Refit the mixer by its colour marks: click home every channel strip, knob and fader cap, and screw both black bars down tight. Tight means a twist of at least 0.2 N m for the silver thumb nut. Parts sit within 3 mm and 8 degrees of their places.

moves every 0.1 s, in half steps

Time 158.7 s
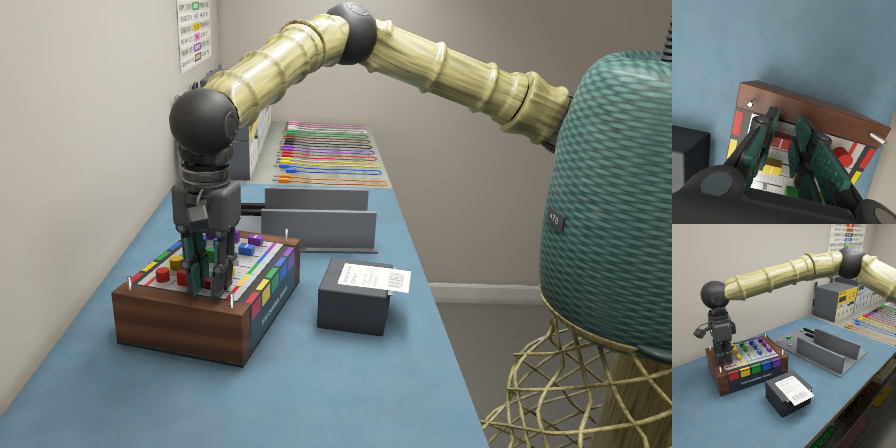C522 R460601437500600501403499524023e508522545

R502496500500500498510
R502496500500502498506
hold
R500500500500500500500
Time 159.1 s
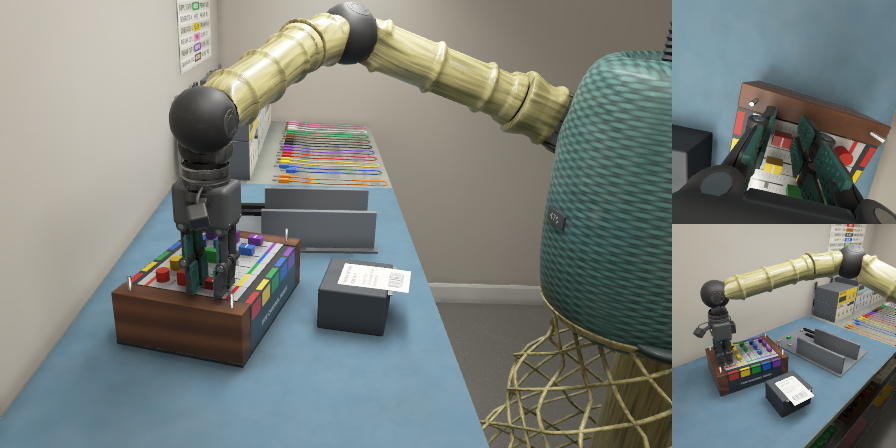C522 R460600437500600501403500525029e508521545

R500484500
R500456502e505484505
R495444525500498500500e507480525
R486460564500496500500e506484558
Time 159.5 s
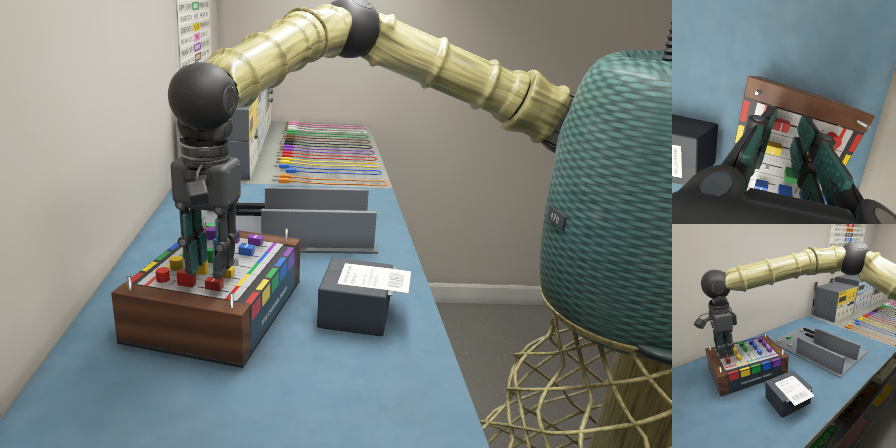C522 R459592441500600501403500523029e509518547

R480480593500492500500e507490584
R478494606500492500500e506500590
R478500606500492500500e510502589
R478498606500492500500e511502587
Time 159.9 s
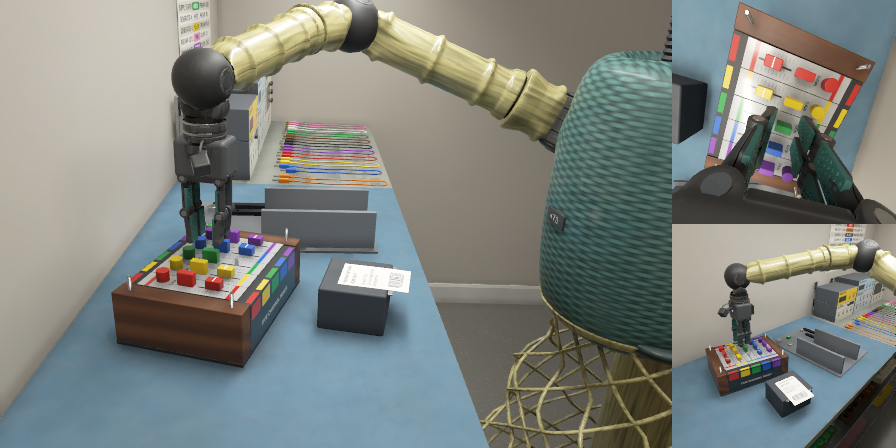C522 R455591460500600500402500518029e511518566

R478498608500492500500e513504587
R477500606500492498500e517506583
R477502606502490498500e521506580
R477500606502490500500e520510578
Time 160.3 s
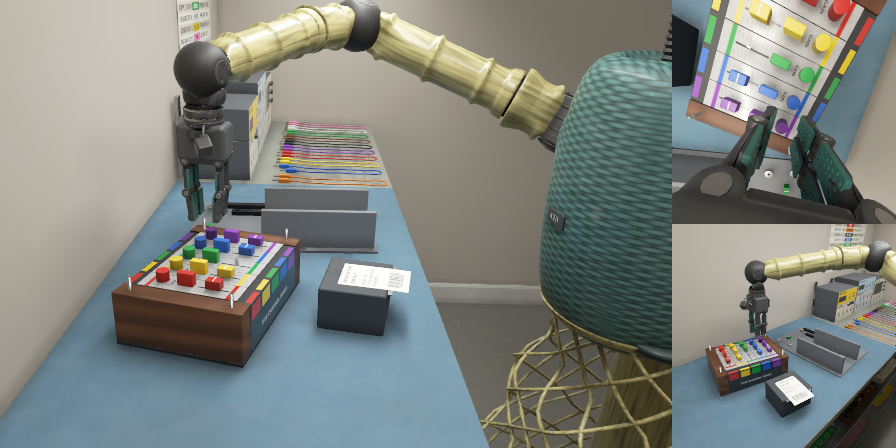C522 R450591486500600500401500510029e514519584

R478500606500492500500e522510576
R479504606500492500500e524512574
R477506606502492500500e525516571
R478510606502492500500e525518567
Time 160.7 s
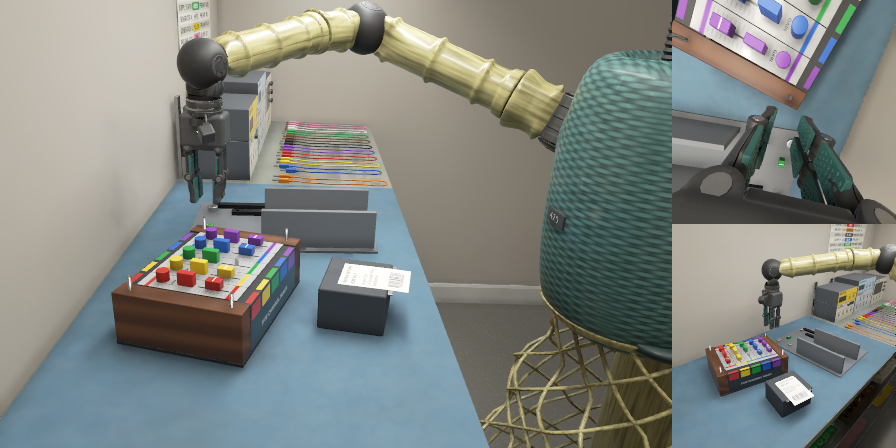C522 R445592509500600500400500504029e520522601

R479518604500492500500e526516563
R479524604500492500500e526520561
R479534600502492500500e523528555
R480546595502492500500e521532552
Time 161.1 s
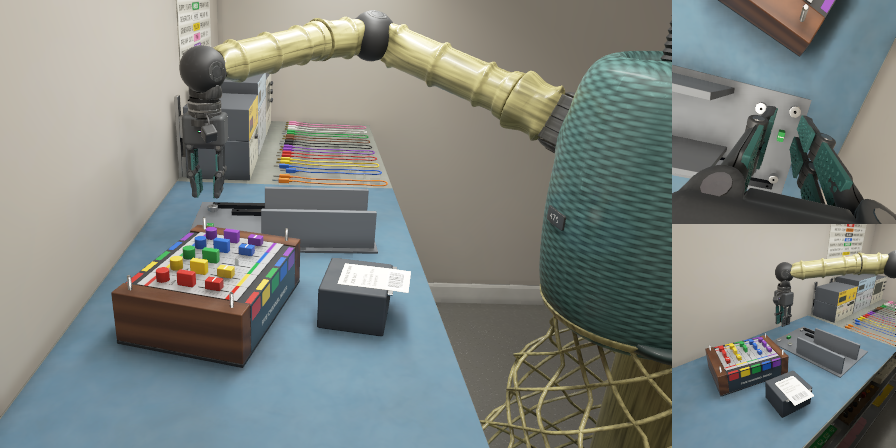C522 R440598532500600500400500498029e525526614

R482562581500492500500e516534542
R486576564500494502500e510536533
R492578543e503538522
R497566521e500532512
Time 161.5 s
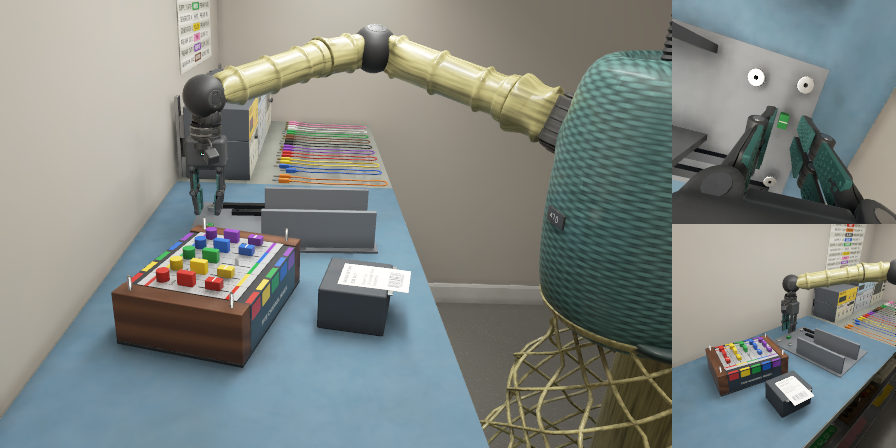C522 R437614544500600500400500495029e527534621

R499544506
hold
hold
hold
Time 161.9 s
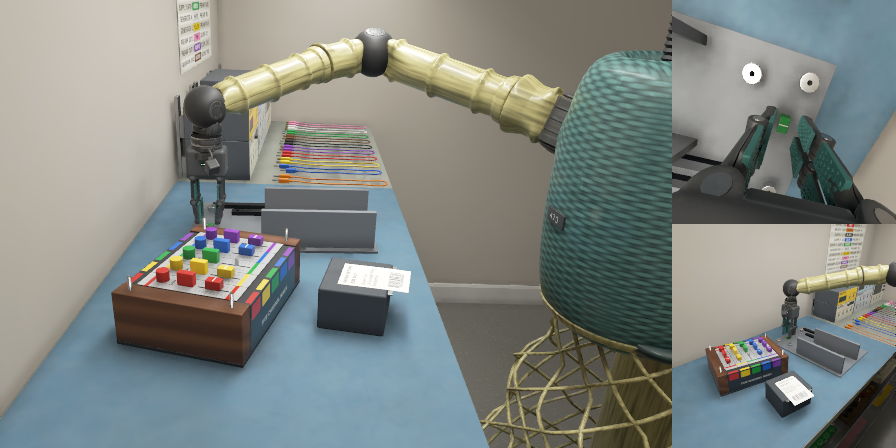C522 R437618545500600500400500495029e527537622

R502500500
R500500500500500500492
hold
hold
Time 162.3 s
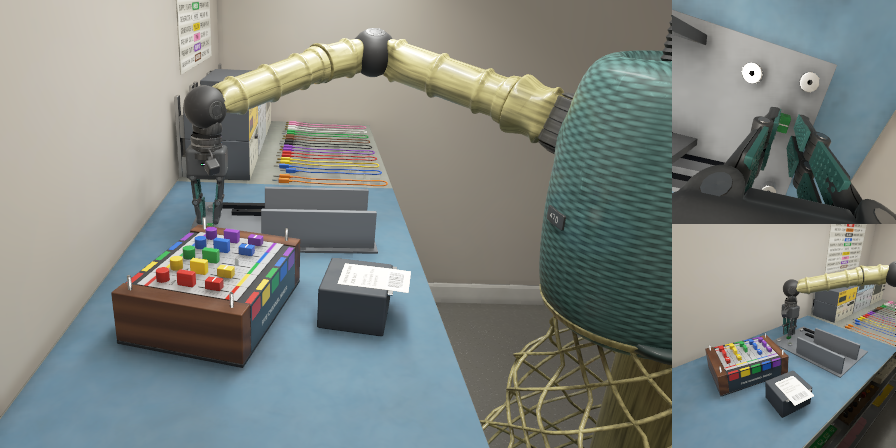C522 R437618545500600500400500495021e527537622

hold
R502506498
R504516497
R504524499
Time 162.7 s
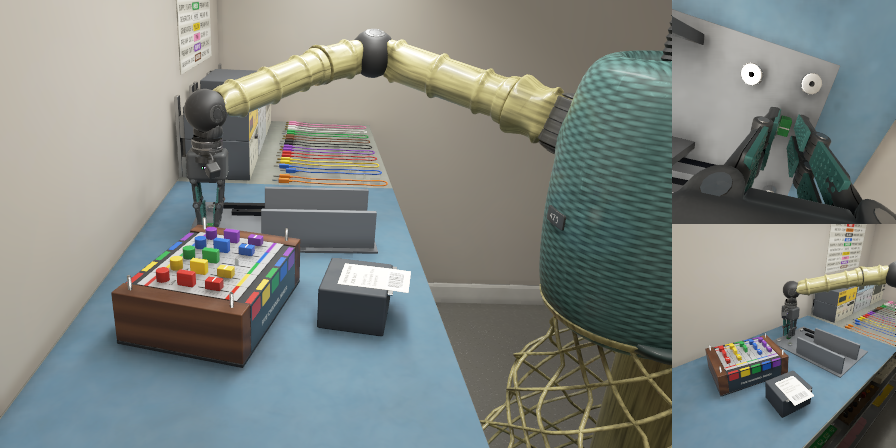C522 R438619545500600500400500495021e527537622

R502526500
R500520500
hold
hold
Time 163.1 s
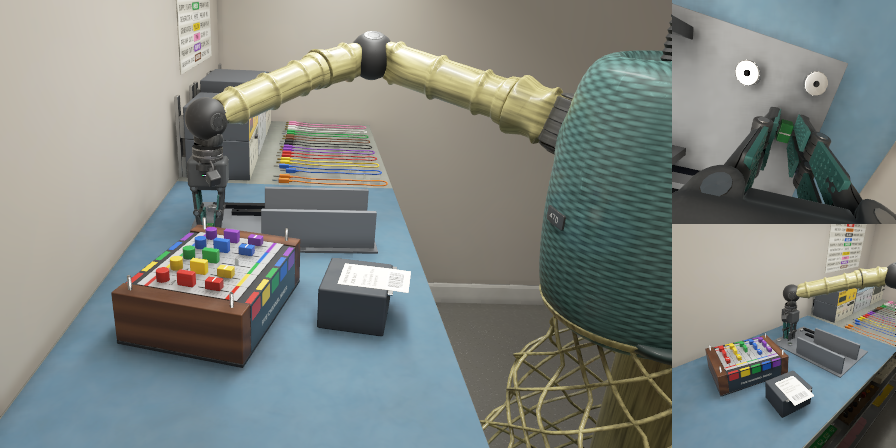C522 R438624545500600500400500495021e526539622

hold
hold
R500500498500500500479
hold
hold
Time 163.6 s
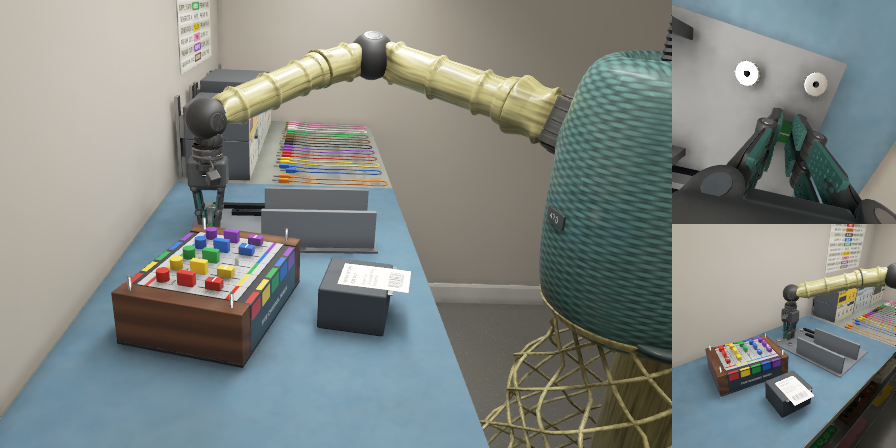C522 R438624545500600500400500495014e526539622

R502498500
R502494500
R501468496500502500500
R502440488500506500500e504478497
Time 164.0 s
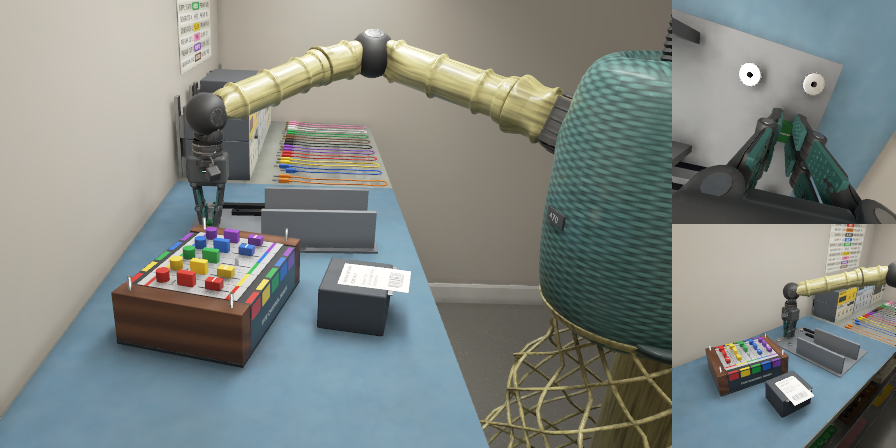C522 R438621545500600500400500495014e527537622

R510416470500518500500e503466492
R518412453502530498500e499456480
R523420432502542498500e494454469
R528436418500550500500e489456461
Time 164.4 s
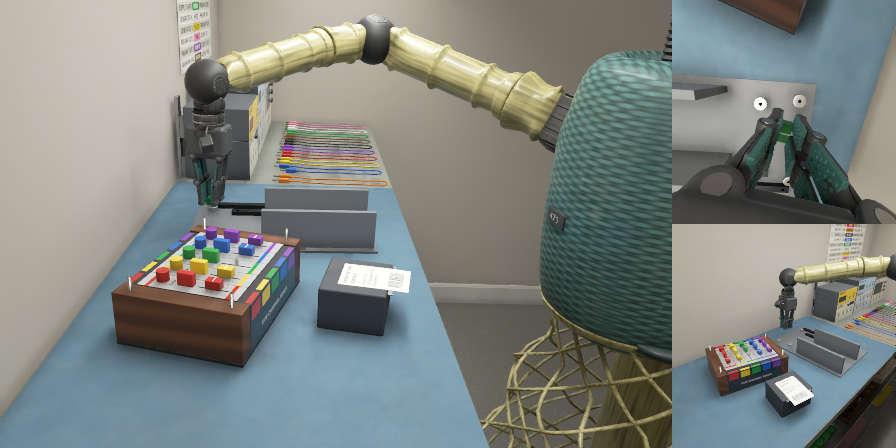C522 R442602533500600500402500521014e527529618

R531452409500556500500e486458453
R532462405500560498500e483460448
R533474401500564498500e483464444
R533480399500564500500e482466440
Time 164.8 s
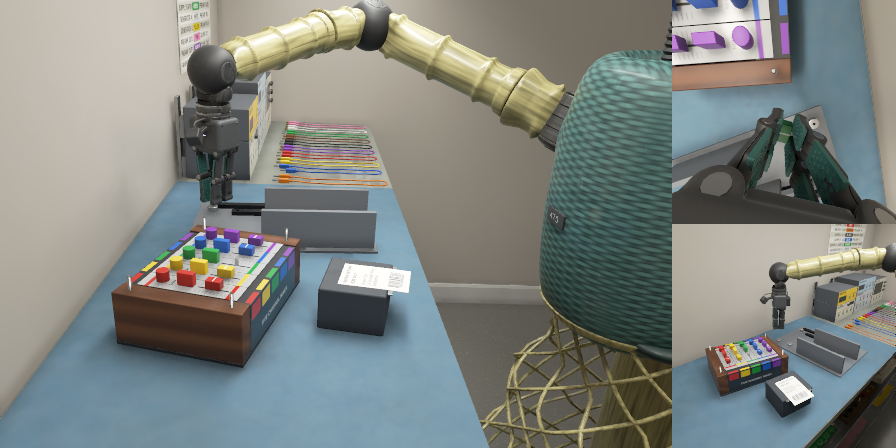C522 R449595512500600501422500562014e523520607

R533488401500562500500e482470436
R534492403498562500500e484470436
R534496403498564500500e485470433
R534496403498564500500e485472429
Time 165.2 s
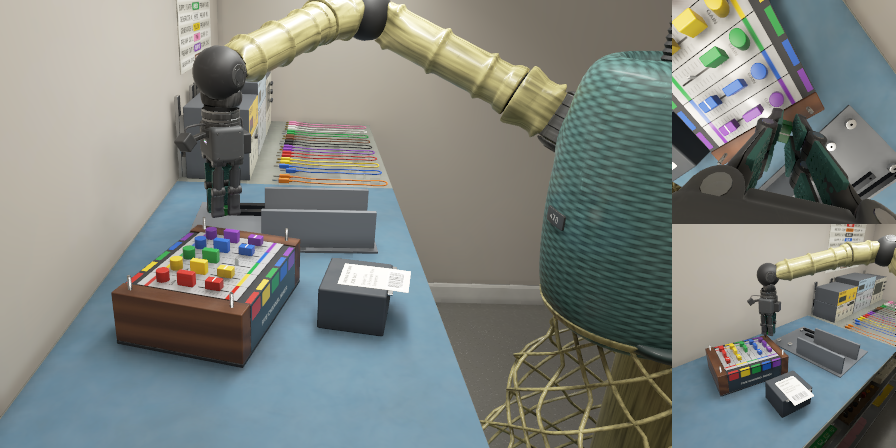C522 R455593494500600501453499588014e520513593

R533498399500564500500e486472423
R533500401500562500500e490472421
R534502403498562500500e492472420
R531504409498558500500e494476424
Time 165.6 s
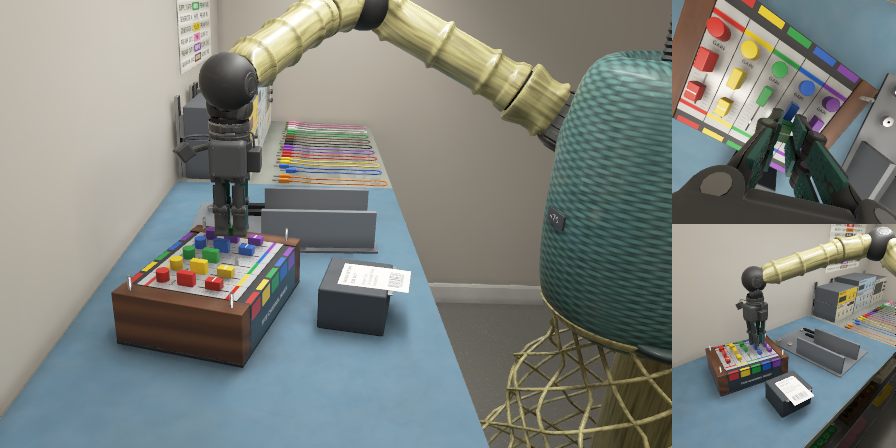C522 R462593473500600501498499600014e517507575

R525508426498548500500e496484436
R518512449500534500500e496494454
R509508475500518500500e499496478
hold
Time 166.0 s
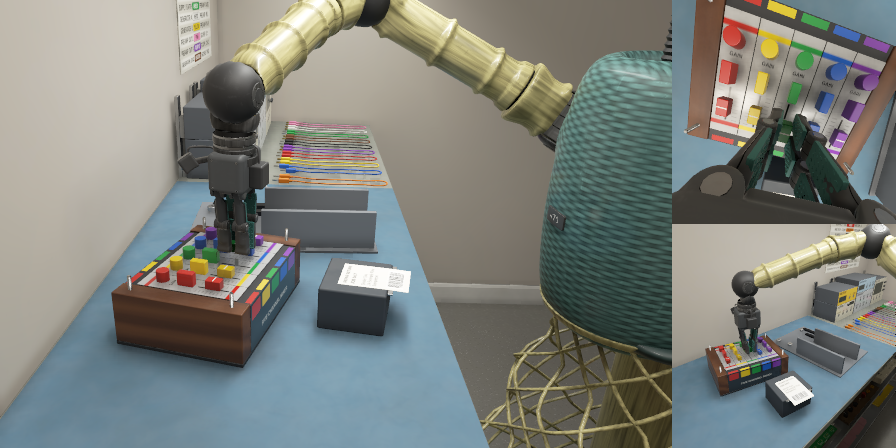C522 R466595461500600501524499597014e517504564

hold
hold
R500510500
R500520500500500498500
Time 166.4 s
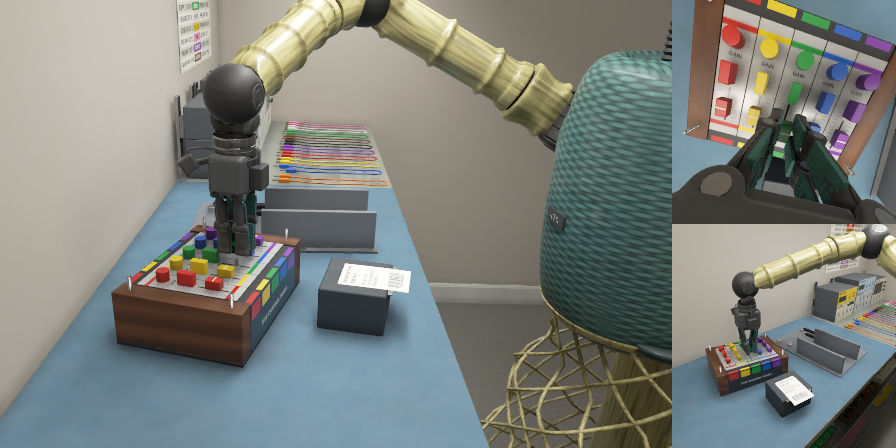C522 R466597461500600501524499597014e516505564

R500522500
R500520500
R502522500
R502526500
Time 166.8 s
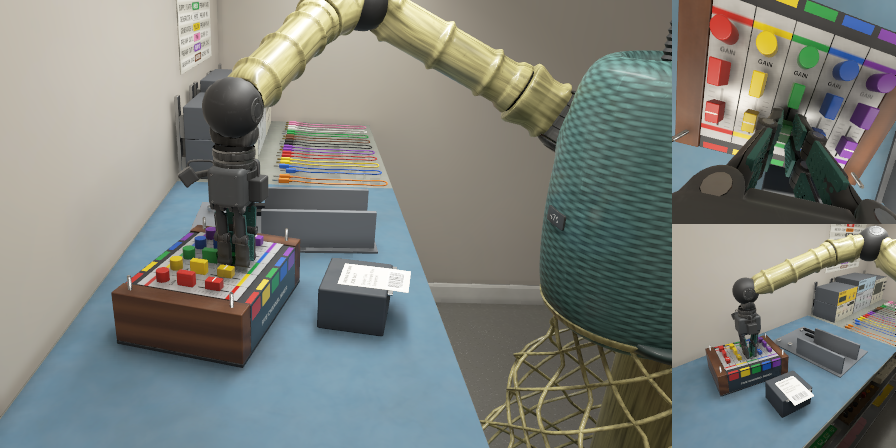C522 R466601461501600500525499597014e515507564

R502528500e492516501
R502532500
R502534500
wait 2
R502526502
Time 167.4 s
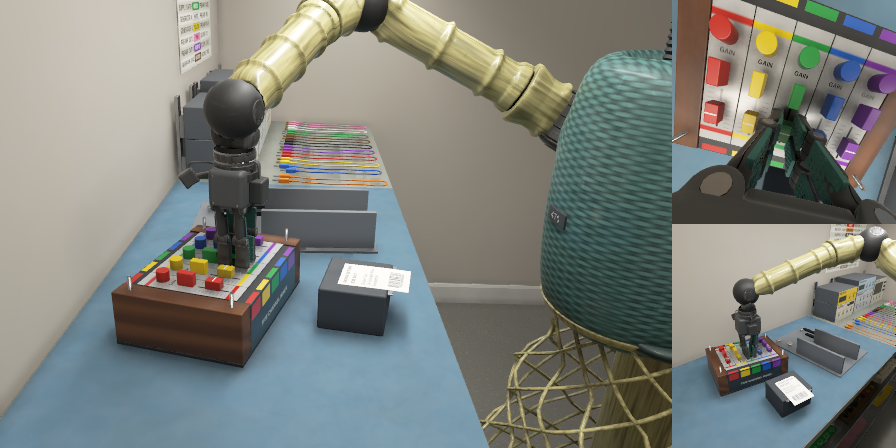C522 R466601461500600500524500597014e515507564

R502516500
R502506500
R502498500
R502496500
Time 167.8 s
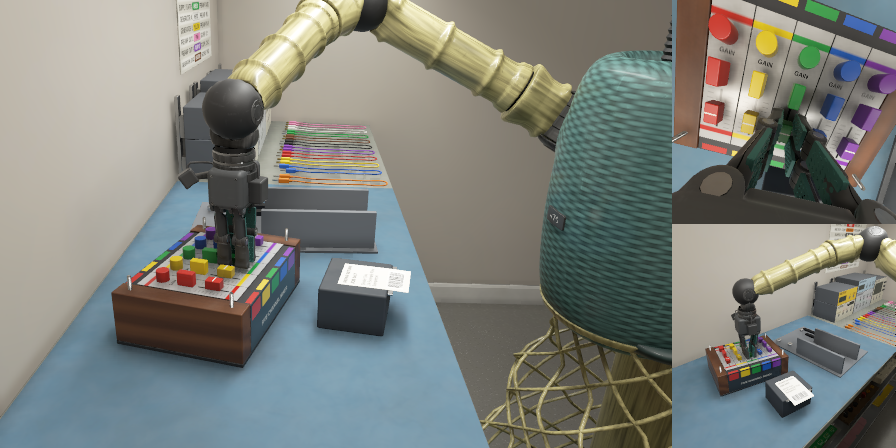C522 R466601461501600501524499597014e515507564

hold
hold
R502496500500500500510
hold
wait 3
